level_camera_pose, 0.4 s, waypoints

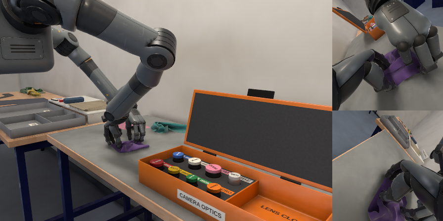R -221 375 1076, 9 99 8, -63 -1 78, 49, tips 17 14 124, 26 79 125, 6 79 125, -13 41 66. L -146 376 1134, -3 100 -6, -61 3 79, 48, tips 17 -15 123, 27 -79 125, 6 -80 125, -13 -40 67. Camera 397, 0 21 98, 100 0 0
R445594519509599508437499578049t500500500i500500500m500500500r500500500 L463594533497600494439503579048t500500500i500500500m500500500r500500500

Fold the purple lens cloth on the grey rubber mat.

R445590519m500501500 L463587535498600493437504578049
